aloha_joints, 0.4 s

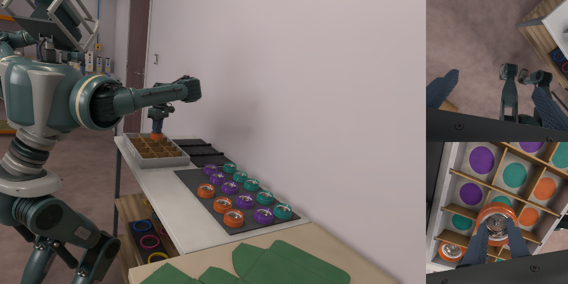R joints 106 34 -108 97 -78 80 -31, 472 -142 108, -1 0 -100, -100 -1 1, 27. L joints 140 64 -110 111 119 -107 47, 358 302 301, 0 0 -100, 0 -100 0, 110. Torso joints 316. Base. Camera -597 -900 499, 88 37 -30, 43 -89 15
[2.447, 1.118, -1.914, 1.934, 2.082, -1.862, 0.827, 1.00, 1.846, 0.596, -1.890, 1.698, -1.357, 1.392, -0.535, 0.25, 0.316, 0.000, 0.000, 0.000]

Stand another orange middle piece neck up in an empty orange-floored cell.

[2.447, 1.118, -1.914, 1.934, 2.083, -1.862, 0.828, 1.00, 1.784, 0.394, -1.862, 1.488, -1.351, 1.385, -0.536, 0.31, 0.316, 0.000, 0.000, 0.000]
